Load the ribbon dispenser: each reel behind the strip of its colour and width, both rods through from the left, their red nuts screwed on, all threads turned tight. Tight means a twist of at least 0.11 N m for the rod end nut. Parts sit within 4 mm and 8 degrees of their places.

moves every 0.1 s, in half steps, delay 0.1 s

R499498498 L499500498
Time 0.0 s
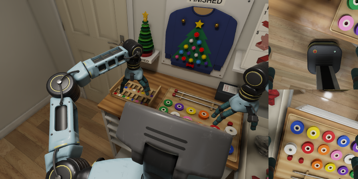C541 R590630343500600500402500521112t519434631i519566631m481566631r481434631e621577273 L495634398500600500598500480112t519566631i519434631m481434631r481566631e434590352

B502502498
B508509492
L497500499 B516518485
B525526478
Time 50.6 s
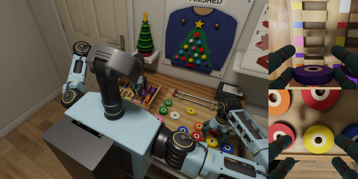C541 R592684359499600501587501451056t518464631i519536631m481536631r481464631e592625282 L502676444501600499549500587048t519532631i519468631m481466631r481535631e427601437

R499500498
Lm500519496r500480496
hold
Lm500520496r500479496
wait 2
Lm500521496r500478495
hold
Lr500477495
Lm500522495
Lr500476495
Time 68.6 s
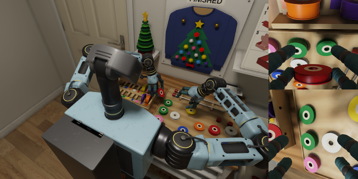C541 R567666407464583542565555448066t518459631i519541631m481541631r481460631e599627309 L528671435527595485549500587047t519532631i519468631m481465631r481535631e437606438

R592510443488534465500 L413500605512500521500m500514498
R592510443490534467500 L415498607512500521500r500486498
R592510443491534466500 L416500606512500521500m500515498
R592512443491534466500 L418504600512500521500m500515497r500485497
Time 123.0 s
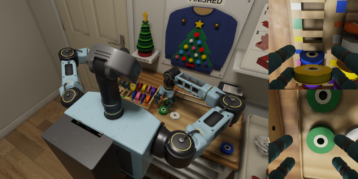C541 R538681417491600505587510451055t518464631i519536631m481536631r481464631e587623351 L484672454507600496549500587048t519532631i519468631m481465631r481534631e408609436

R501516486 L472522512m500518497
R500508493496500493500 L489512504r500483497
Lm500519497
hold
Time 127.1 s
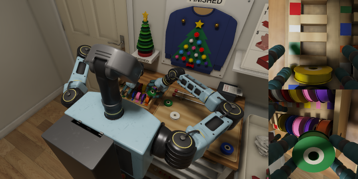C541 R520670434446578530568562462041t519472630i519529630m481530631r481471631e587631350 L482687455467593518548500588077t519547631i519453631m481458632r481542631e429608439

R466496518510500517500 L499478498
L499458498r500502500
L499444498496500493500
R498500497 L498438497493500484500
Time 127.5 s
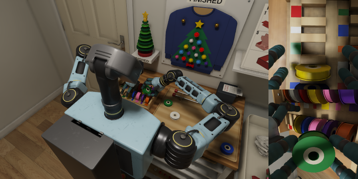C541 R514669437439571534562570465041t519472630i519529630m481530631r481471631e586635351 L482683455467593518548500588077t519547631i519453631m481454632r481546631e429606439

L504438495486500473500
L511440491482500466500i500502500r500498500
L523448484478500462500t500496500i500507500m500506500r500493500
L533458478478502462500t500500499i500501500m500499500r500499500
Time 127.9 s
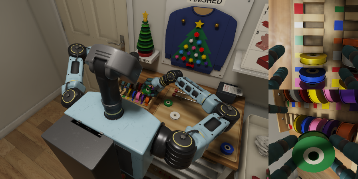C541 R514669437438571535562571465041t519472630i519529630m481530631r481471631e586635351 L484673454482598510548500588077t519547631i519454631m481454632r481546631e420604438

L546466472476500460500t500496500i500506500m500505500r500494500
L555474467478500459500t500501500i500498500m500499499r500502500
L560478464478500459500t500500501
L562480463478500459500t500501500m500498500
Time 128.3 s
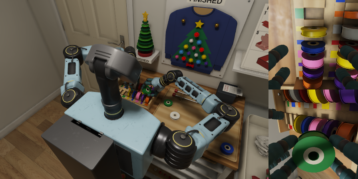C541 R514669437438571535562571465041t519472630i519529630m481530631r481471631e586635351 L492668449505600497549500587071t519545631i519457631m481457631r481543631e414606437

L558482465479500461500e492516502
L553482468481500465500e494512501
L544486472483500471500
L533490478487500478500
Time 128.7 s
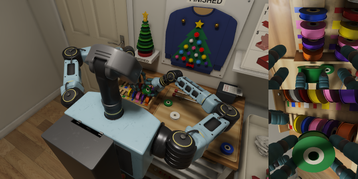C541 R514669437438571535562571465041t519472630i519529630m481530631r481471631e586635351 L502664444526595485549500587074t519545631i519455631m481455631r481545631e413608437

L520494486492500486500
L509496492
hold
hold
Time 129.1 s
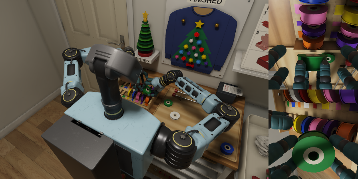C541 R514669437438571535562571465041t519472630i519529630m481530631r481471631e586635351 L506663441534592481549500587074t519545631i519455631m481455631r481545631e412610438

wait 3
L499500498
hold
hold
L501512495t500495500i500505500m500504500r500495500
L507522491
L508530490i500504500m500504500
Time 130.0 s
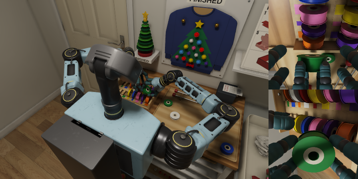C541 R514669437438571535562571465041t519472630i519529630m481530631r481471631e586635351 L506665441534592481549500587070t519543631i519457631m481456631r481543631e412610438

L510530489t500497500i500505500m500504500r500495500
L508530490t500493500i500510500m500510500r500490500
L508526490t500495500i500505500m500505500r500495500
Lt500495500i500505500m500505500r500495500
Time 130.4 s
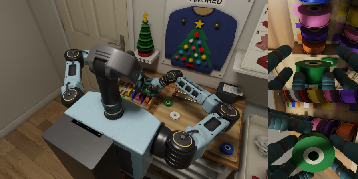C541 R514669437438571535562571465041t519472630i519529630m481530631r481471631e586635351 L508670440534592481549500587056t519537631i519465631m481463631r481536631e414612438

Lt500499500i500502500r500498500
Lt500496499i500507499m500507499r500492499
Rt500509498i501484496m501483496r501517496 Lt500493499i500511498m500513498r500487498
Rt500503500i500494499m500494499r500506499 Lt500493499i500512498m500514498r500485498
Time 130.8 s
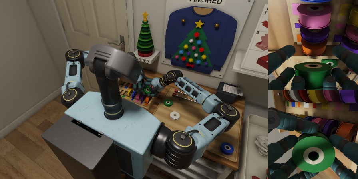C541 R514669437438571535562571465041t519472630i519529630m481530631r481471631e586635351 L508671440534592481549500587047t519533631i519469631m481465631r481535631e414612439

Rt500499500i500501500m500501500r500499500
Rt500497500i500503500m500503500r500497500 Lt500503501i500493501m500503500r500497500
Rt500495500i500505500m500505500r500495500 L501500497r500496500
Rt500490500i500508500m500508500r500491500 Lt500504501m500504500
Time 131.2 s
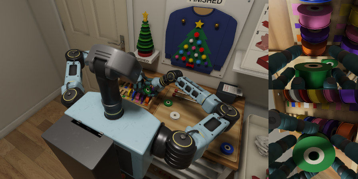C541 R514669437438571535562571465048t519469630i519533631m481533631r481468631e586635351 L508671440534592481549500587042t519530631i519472630m481465631r481535631e414612439

Rt500492500i500508500m500508500r500493500 Lm500505500r500494500
Ri500505500m500504500 Lm500506500
Rt500499500i500502500 Lm500507499r500493500
hold
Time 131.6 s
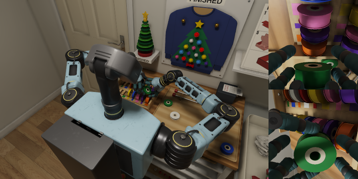C541 R514669437438571535562571465062t519461630i519539631m481540631r481461631e586635351 L508671440534592481549500587047t519532631i519469631m481465632r481535631e414612439

R501498497t500501500i500499500m500499500r500501500 Lm500508499r500492500
R511486491t500505500i500492500m500493500r500508500 Lm500508499r500491499
R523474484t500503501i500497501m500496501r500503501 Lm500509499
R534470475498500497500t500507500i500491499m500491499r500509499 Lr500490499
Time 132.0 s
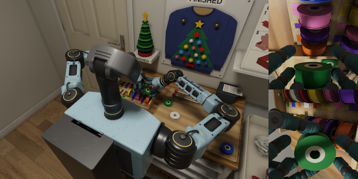C541 R515668436438571535562571465056t519464630i519536631m481537631r481464631e586635351 L508671440534592481549500587047t519532631i519469631m481465631r481535632e414612439

R542478468495500491500t500500501i500501500m500501500r500499500 L497498499m500510499
R553494459489500481500m500502500r500498500 L485498506502500503500m500510498r500489498
R561510450483500471500t500497500 L471498515506500510500m500511498
R567522444480500463500 L450496525511500519500
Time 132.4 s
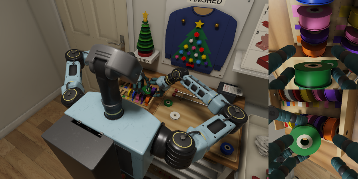C541 R524666430445578531567563461054t519465631i519535631m481536631r481465631e590631345 L506671441532593482549500587047t519532631i519469631m481465631r481534632e413612438

R571528439478498459500 L434494534515500526500m500512498r500488498
R574530437477500458500 L419492544518500531500
R576532436475500459500e509468480 L409494550520500534500m500513498e482478490
R576532436475500459500 L403494553520500537500r500487497
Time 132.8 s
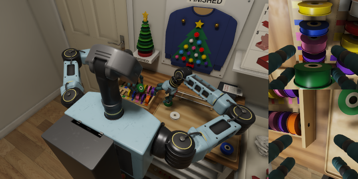C541 R535671421462590522578544456056t519464631i519536631m481536631r481464631e592627342 L496671447519598489549500587047t519532631i519469631m481465631r481534631e411611437

R574534440475500459500 L404494554521500539500m500514498
R568540443475498459500 L413500549520500537500r500486497
R561548450476498460500 L427510541519500533500m500515498
R550550459481500465500 L444520531516500528500
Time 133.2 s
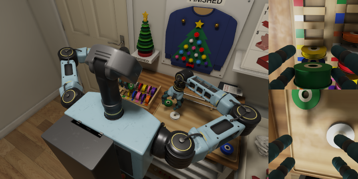C541 R548677411484598509586518452056t519464631i519536631m481536631r481464631e594623339 L480671456498600501549500587047t519532631i519469631m481465631r481534631e407608436

R534546468484500470500 L458526520513500522500m500516498r500485498
R521530481 L476520510m500516497r500485497
R510514489 Lm500517497r500484497
R502504496498500497500 L496504500
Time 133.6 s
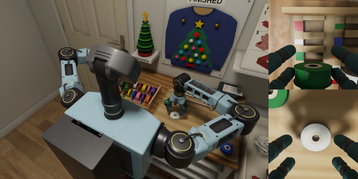C541 R554684406499600501587501451056t519464631i519536631m481536631r481464631e593623340 L473675460487599507549500587047t519532631i519469631m481465631r481534631e407608436

L499500498501500502500m500518497r500483497
hold
Lm500519496
R501508497 L499506498r500482497
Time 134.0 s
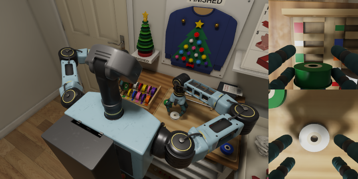C541 R554684406500600500587500451056t519464631i519536631m481536631r481464631e593623340 L473675460486599508549500587047t519532631i519469631m481465631r481534631e407608436

R503524498 L499518498
R504536500 L499528498501498502500m500520496r500481497
R503542501 L502534499
R502542499t500505500i500495500m500495500r500505500 L502532499r500480497
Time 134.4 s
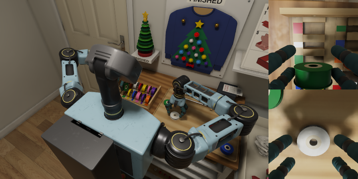C541 R555690406500600500587500451056t519464631i519536631m481536631r481464631e593626340 L473679460485599508548500588047t519532631i519469631m481466631r481534631e408609436

R501540497 L501528497m500521496
R501532497t500505500i500495500m500495500r500505500 L499520498500500500500
Rt500505500i500495500m500495500r500505500 L499514498r500479496
Rt500502500 L496508500m500522496
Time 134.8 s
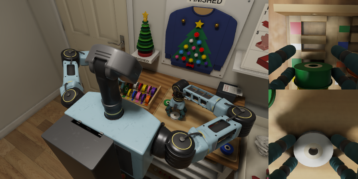C541 R555695406500600500587500451046t519469631i519532631m481532631r481469631e593628340 L473683460485599508548500588047t519532631i519469631m481466631r481535631e409611437

Rt500507499i500487498m500487498r500513498 L492506502m500522495r500478495
Rt500513497i500479495m500479495r500521495 L494504501501500502500
Rt500515496i500477493m500477493r500524493 L499506498504500507500m500523495r500477495e518490503
R500490500 L504508495508500514500e535488507
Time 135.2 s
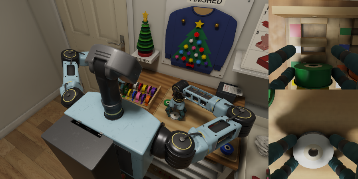C541 R555695406500600500587500451042t519471631i519529631m481530631r481470631e593628340 L472684461485599508548501588047t519532631i519469631m481466631r481534631e408611437

R502468499501500502500t499513497i500479494r500522493 L511510491512500521500r500476495
R497442502505500509500t499512497m500479494r500521494 L513512490515500526500t500513500i500487500m500511498r500489498
R490420506512500521500i500480494m500480494 L513512490515500526500t500515500i500484500m500506499r500494499
R473416521518500531500 L509510492512500521500m500504500r500496500
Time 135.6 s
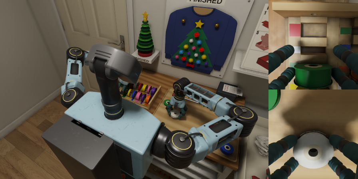C541 R554688407495600503587505451041t519471630i519529631m481530631r481471631e594626338 L474686460471594515548500588065t519542632i519460631m481465631r481535631e418609439

R453424538521500539500 Li500493500m500502500r500498500
R433438556523500542500 L502504496m500499500r500499500
R416450571524500544500e489508528 L499502498m500498500r500502500
R407458579526500543500 Lm500496500r500504500
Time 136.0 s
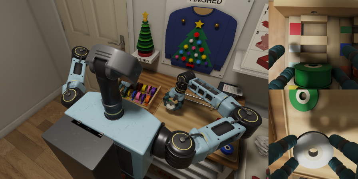C541 R546677414476596514584528453041t519471630i519529631m481530631r481471631e594625337 L474687459466592518548500588077t519546631i519453631m481464631r481536632e422609439

R401464580527500545500 Lm500494500r500506500
R399470576526500543500 Lm500492500r500508500
R400476571524500544500 Lm500492500r500508500
R406482561522500538500 L499488498
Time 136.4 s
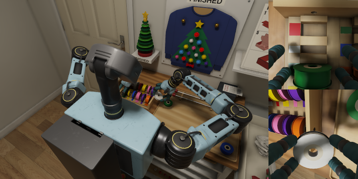C541 R527671429451583527572557460041t519471630i519529631m481530631r481471631e590630346 L474687459466592518548500588077t519547631i519453631m481456631r481544632e422609439

R418488546519502533500 L499466498
R441492530514502524500 L501442497497500495500
R467498515 L502426496492500486500
L513424490487500475500
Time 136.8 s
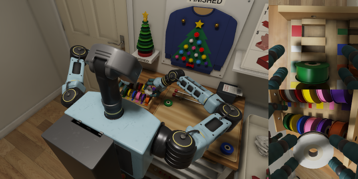C541 R516669436439572534563569464041t519471630i519529631m481530631r481471631e587634350 L474681459468593517548500588077t519547631i519453631m481454631r481546632e420607439

L526428482482500466500
L550440470478500459500t500498500i500504500m500502500r500498500
L570454458475500459500t500494500i500509500m500508500r500492500
L587466451474502457500t500499500i500503500m500502500r500498500
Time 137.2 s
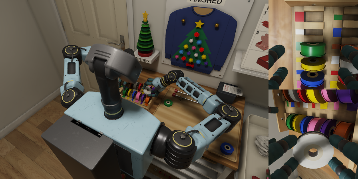C541 R515669436438571535561571465041t519471630i519529631m481530631r481471631e587635350 L480670456487599507548500588075t519546631i519455631m481454631r481546632e413605437

L593474445474500457500i500499500r500501500e511504503
R501498497 L593476445477500458500m500497500
L588478448478500459500
L577480454480500463500
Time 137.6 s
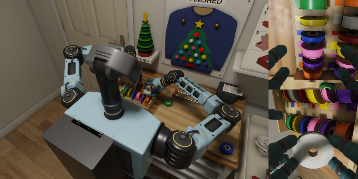C541 R515669436438571535561571465041t519471630i519529631m481530631r481471631e587635350 L496666447511599494549500587073t519545631i519456631m481456632r481545632e414606437

L564484462482500469500i500499500
L544490472487500478500
L525496483
L509498492
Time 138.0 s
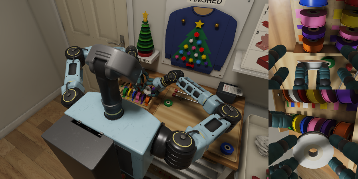C541 R515669436438571535561571465041t519471630i519529631m481530631r481471631e587635350 L507663441527595485549500587073t519545631i519455631m481455632r481545632e416608438

hold
Ri500479494m500479494r500522493
hold
L501502497t500495500i500505500m500504500r500497500
L501510495
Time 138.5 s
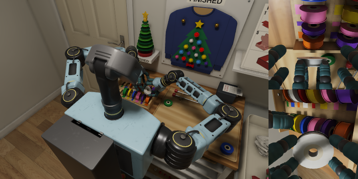C541 R515669436438571535561571465041t519471630i519529631m481530631r481471631e587635350 L507663441528595484549501587073t519545631i519455631m481455632r481545632e416609438

L503522493i500504500
L504528491t500499500i500501500m500500499r500500499
L507530491501500497500t500496500i500507500m500506500r500494500
L507528491t500496500i500505500m500504500r500496500
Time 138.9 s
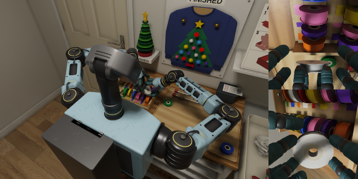C541 R515669436438571535561571465041t519471630i519529631m481530631r481471631e587635350 L508667440528595484549501587065t519540631i519459631m481458631r481543631e417610438

L508524493t500495500i500505500m500505500r500490500
L504516495500500500500t500495500i500505500m500505500r500496500
L502508496t500495500m500505500r500495500
Lt500499500i500501500m500501500r500499500
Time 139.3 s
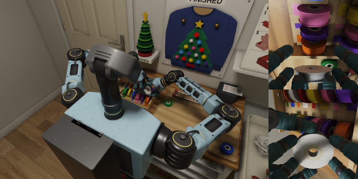C541 R515669436438571535561571465041t519471630i519529631m481530631r481471631e587635350 L509671439529594484549500587052t519534631i519466631m481464631r481536631e417611439

Rt500509498i500484496m500483496r500517496 Lt500497499i500505499m500506499r500493499
Rt500503499i500495499m500494499r500506499 Lt500495499i500510498m500511498r500488498
Rt500499500i500501500m500501500r500499500 Lt500493499i500512498m500514498r500485498
Rt500497500i500503500m500503500r500497500 Lt500501501i500497501m500503500r500497500
Rt500495500i500504500m500505500r500495500 Lm500503500r500496500
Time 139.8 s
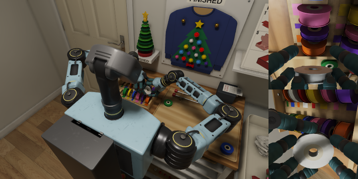C541 R515669436438571535561571465044t519470630i519531631m481531631r481470631e587635350 L509671439529594484549500587038t519529630i519475630m481465631r481535631e417611439

Rt500491500i500509500m500508500r500491500 Lm500504500
Rm500508500r500493500 Lt500502500m500505500r500495500
Rt500496501i500505500m500504500 Li500499500m500506500r500494500
hold
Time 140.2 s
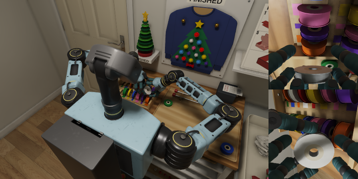C541 R515669436438571535561571465059t519462630i519538631m481538631r481463631e587635350 L509671439529594484549500587047t519532631i519468631m481465631r481535631e417611439

Lm500507500r500493499
R501496497i500499500r500501500 Lr500492499
R511486491t500505500i500493500m500493500r500507500 Lm500508499
R525472483t500503500i500497500m500497500r500503500 Lm500509499r500491499
R542470473498500497500t500506499i500491499m500491499r500509499
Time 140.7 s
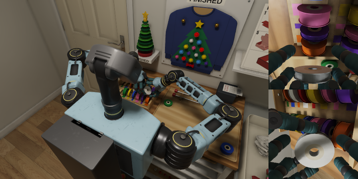C541 R516668436438571535561571465059t519462631i519538631m481538631r481463631e587635350 L509671439529594484549500587048t519532631i519468631m481465632r481535632e417611439

R555476463496500493500t499500500i500501500m500501500r500499500 L497498499m500510498r500490498
R573490450492498486500m500501500e528476453 L484498507502500503500
R589502438490498480500t500498500 L465498519505500509500m500511498r500489498
R601512428487500478500 L440498531509500515500
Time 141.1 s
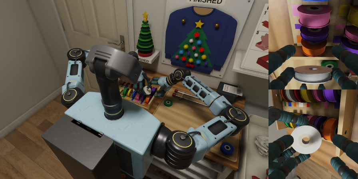C541 R525665430441573534564568464053t518465631i519535631m481535631r481466631e591632344 L508671440529594484549500587048t519532631i519468631m481465631r481535631e417611439

R607516422485500474500 L417498545512500521500m500512498
R611518420484500472500 L399496553515500526500r500488498
R611518420484498472500 L389496559515500529500m500513498e456490484
R611518420484498472500 L383496562516500530500r500487498e458490483
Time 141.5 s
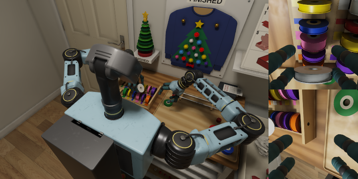C541 R545667416454584527573554459056t519464631i519536631m481535631r481464631e597628328 L494671448517598491549500587048t519532631i519468631m481465631r481535631e408610437

R612518422484500472500 L384498564516500530500m500514498
R612518422484500472500 L388502562517500532500r500486498
R612518419484500472500 L397510557516500530500
R612518419484500472500 L419520544515500526500m500515498r500485498
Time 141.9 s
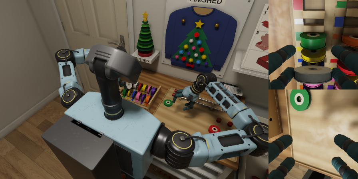C541 R562670405465592520580540455056t519464631i519536631m481535631r481464631e599627319 L477671458502600499549500587048t519532631i519468631m481465631r481535631e403610434

R612518419484500472500 L441530530511500519500m500516497
R612518422484500472500 L465524516507500512500r500484497
R612520422484500472500e499490452
R608528424484500472500 L494504501502500503500m500517497
